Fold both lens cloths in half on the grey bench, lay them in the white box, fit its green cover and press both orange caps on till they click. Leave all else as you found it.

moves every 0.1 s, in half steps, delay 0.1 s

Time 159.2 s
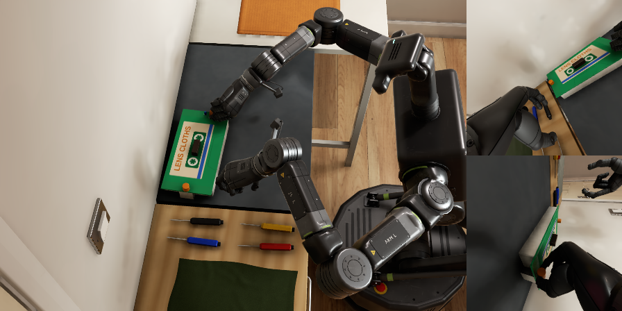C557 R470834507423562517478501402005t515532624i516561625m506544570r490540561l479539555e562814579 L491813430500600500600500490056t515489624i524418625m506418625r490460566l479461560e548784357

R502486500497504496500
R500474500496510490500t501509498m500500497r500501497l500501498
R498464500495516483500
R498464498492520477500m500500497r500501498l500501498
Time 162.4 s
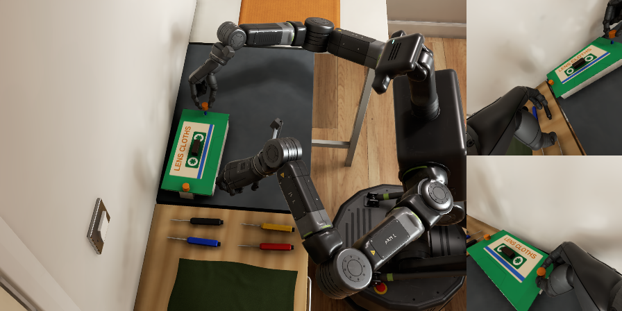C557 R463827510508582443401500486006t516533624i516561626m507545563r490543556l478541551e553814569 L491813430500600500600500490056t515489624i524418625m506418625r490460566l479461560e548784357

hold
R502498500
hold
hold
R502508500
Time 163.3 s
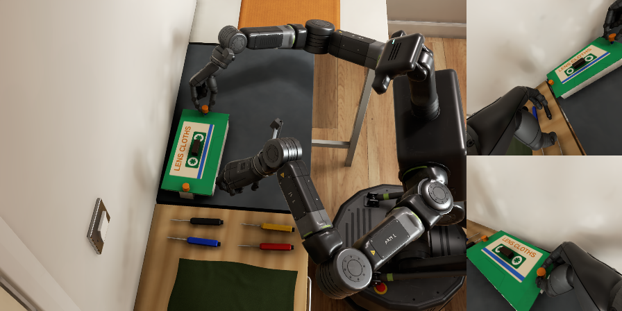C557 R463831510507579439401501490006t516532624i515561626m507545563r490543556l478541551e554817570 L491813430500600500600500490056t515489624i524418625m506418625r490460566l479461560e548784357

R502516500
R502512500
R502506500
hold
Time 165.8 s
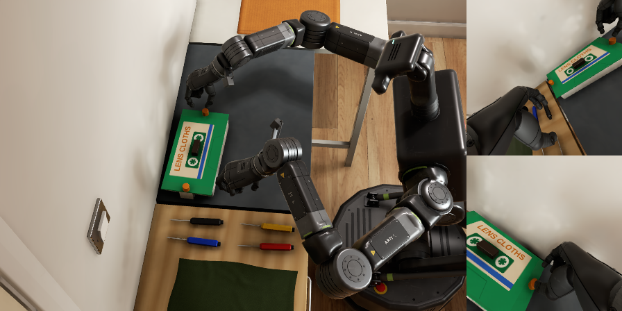C557 R459826510492599485400493504017t515524625i515570626m507544574r490540566l478539559e548802562 L491813430500600500600500490056t515489624i524418625m506418625r490460566l479461560e548784357

R496506501517508503500
R500510500
R502510502502500500500
hold
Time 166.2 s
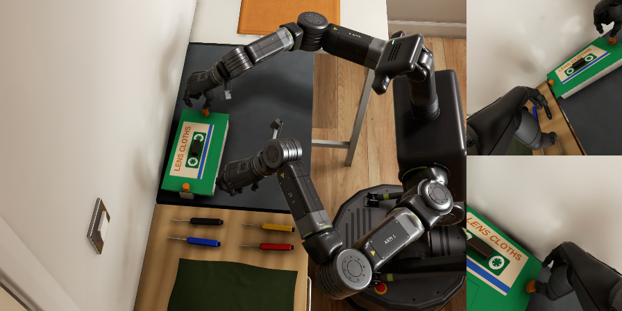C557 R458827510489599501401489510017t515524625i515570626m507544574r490540566l479539559e546800558 L491813430500600500600500490056t515489624i524418625m506418625r490460566l479461560e548784357

hold
hold
R502504500
R502512502
R501518504
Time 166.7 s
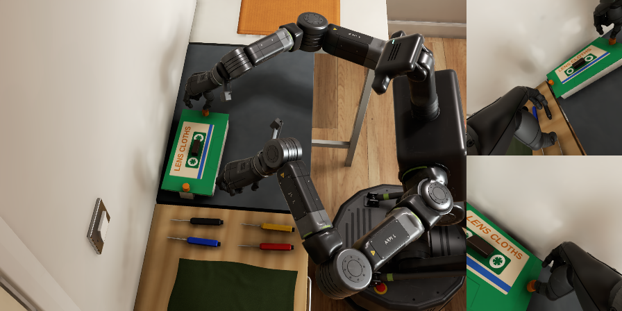C557 R458828510490599501401489509017t515524625i515570626m507544574r490540566l479539559e546800558 L491813430500600500600500490056t515489624i524418625m506418625r490460566l479461560e548784357

R499524504
R499528504
R499530504
R497530507
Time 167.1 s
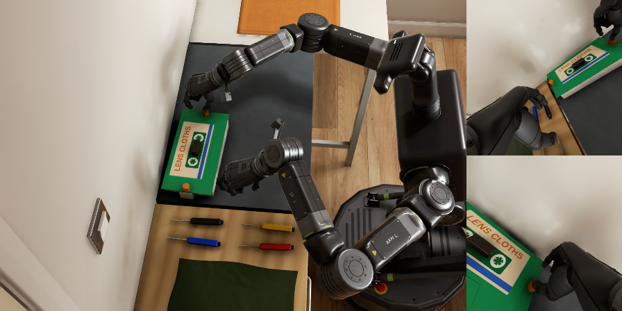C557 R458829509489599501401489509017t515525624i515569626m507544574r490540566l479539559e546801558 L491813430500600500600500490056t515489624i524418625m506418625r490460566l479461560e548784357

hold
R499530506
hold
hold
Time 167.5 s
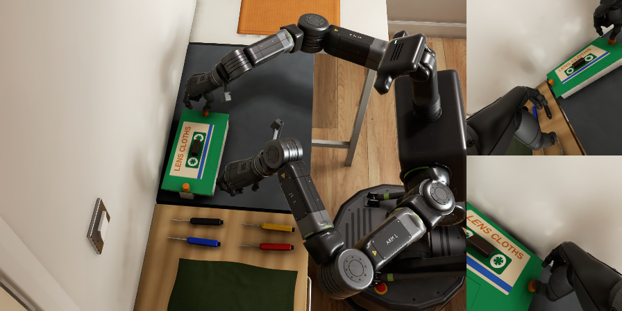C557 R458829509490599500401490509018t515524624i515569626m507544574r490540566l479539559e545801558 L491813430500600500600500490056t515489624i524418625m506418625r490460566l479461560e548784358

hold
R499530506
R499534508
R499540508e506512509
R498544511t499500501
R498546511
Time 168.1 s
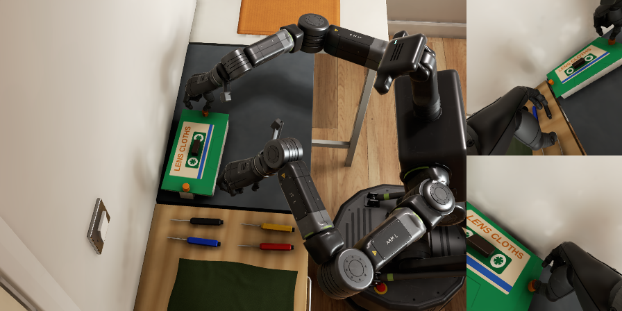C557 R458829509490599500401490509017t515524624i515569626m507544574r490540566l479539559e546801558 L491813430500600500600500490056t515489624i524418625m506418625r490460566l479461560e548784358

R496548511
hold
R495550509t498499502
hold
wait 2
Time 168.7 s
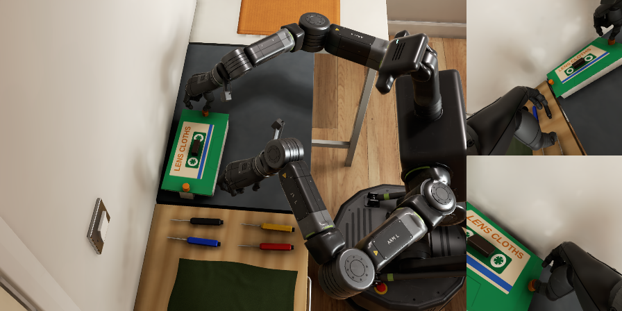C557 R458829510490599500401490509017t516525625i515569626m507544574r490540566l479539559e546801558 L491813429500600500600500490056t515489624i524418625m506418625r490460566l479461560e548784358

R497546509
R497540509
R499528506502502502500t498498501
R499514504
R500500502t498497500
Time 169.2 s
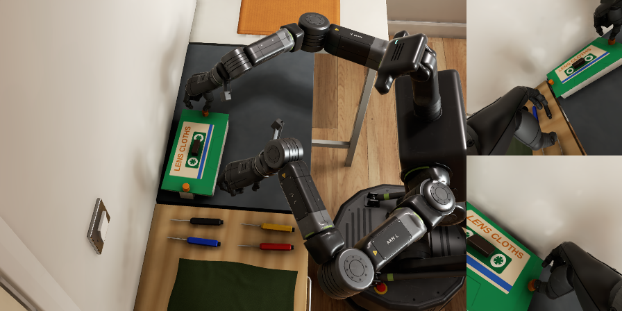C557 R458829510490600500401490509016t516525625i515569626m507544574r490540566l479539559e546801558 L491813430500600500600500490056t515489624i524418625m506418625r490460566l479461560e548784358

R506488501502500502500
R520488499501500494500
R530490499500500488500t499500500
R530510499500500486500t501501499
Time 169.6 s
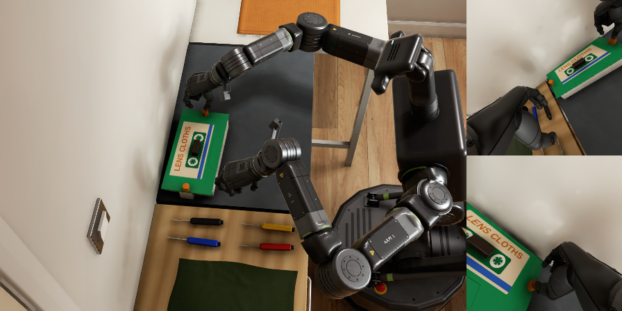C557 R458828510491600501401491510019t514523625i515570626m507544574r490540566l479539559e546800558 L490814430500600500600500490056t515489624i524418625m506418625r490460566l479461560e548784357

R520528499498500490500t501506499i500497500
R510534500499500494500t501508499i500494500
R504526501t501505500
R502514502t500504500i500494500
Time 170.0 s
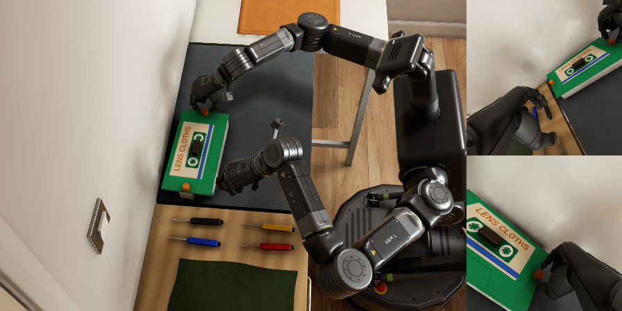C557 R463832509499600500400499510013t515527624i515567626m507544574r490540566l479539559e546801559 L491813430500600500600500490056t515489624i524418625m506418625r490460566l479461560e548784357

Rt500503500i501494500
Rt500504500i500499500
Rt500504500
Rt500502499i501494498
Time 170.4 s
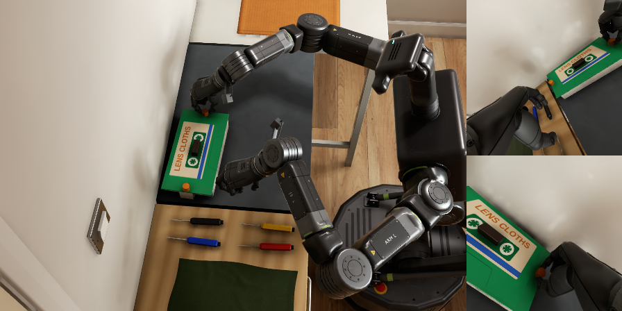C557 R463833509500600500400500510007t515531625i515564626m507544574r490540566l479539559e546802559 L491813430500600500600500490056t515489624i524418625m506418625r490460566l479461560e548784357

Ri501493498m500500498r500501498l500500499
R502498500i501493499m500500497l500500498
R502494500r500501498
R504490499m500500498r500500498l500500498
R504488499
R502490502
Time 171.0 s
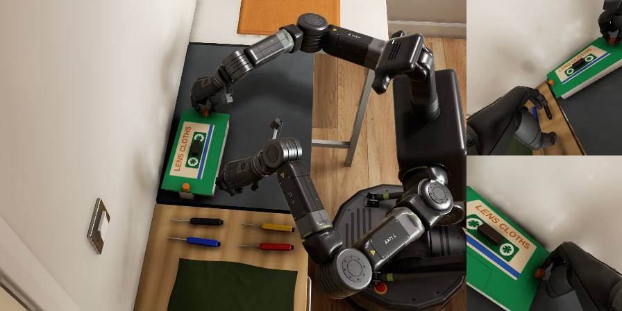C557 R463833509500600500400500510008t515530624i515562626m507544571r490541564l479539557e546802559 L491813430500600500600500490056t515489624i524418625m506418625r490460566l479461560e548784357

hold
hold
hold
R502500502t500503500i500497499
Rt500501500i500499500
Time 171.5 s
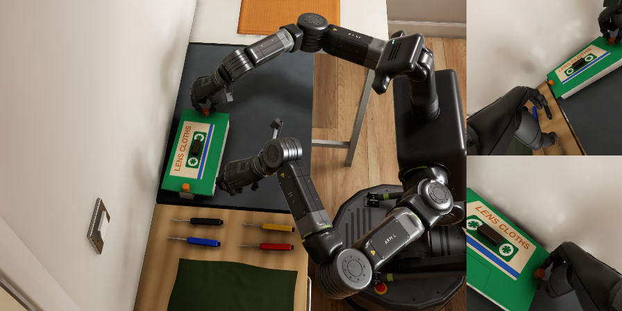C557 R463832509500600500400500510008t515530624i516561626m507544571r490540563l479539557e546801559 L491813430500600500600500490056t515489624i524418625m506418625r490460566l479461560e548784357

R502496500t500499500i500501500
R502484500i500502500
R504474499t500498500i500502500e499482496
R514462502t500496500i499505500m500500501r500500501
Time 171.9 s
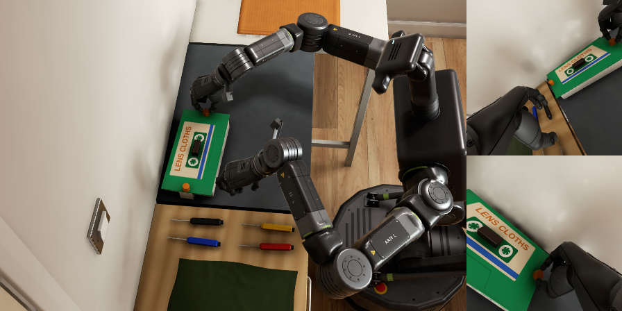C557 R463830509500600500400500510009t515529624i515562626m507544571r490540563l479539557e546801559 L491813430500600500600500490056t515489624i524418625m506418625r490460566l479461560e548784357

R531456503t500498500i499503500m500500502r500500502l500500502
R557456503t500493500i499508500
R581460501t500489500i500511499m499500502r500500502
R598462502t500484500i500516499l500500501
